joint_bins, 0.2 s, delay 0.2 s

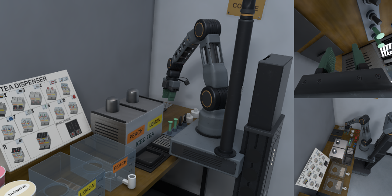R joints 32 18 119 12 45 74, 396 -181 159, 6 14 -99, -91 42 0, 42. Torso joints 468. Base. Camera -364 1324 733, 48 -81 -33, -85 -53 6

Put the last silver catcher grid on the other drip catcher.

137 153 95 131 133 152 114 128 128 128 128
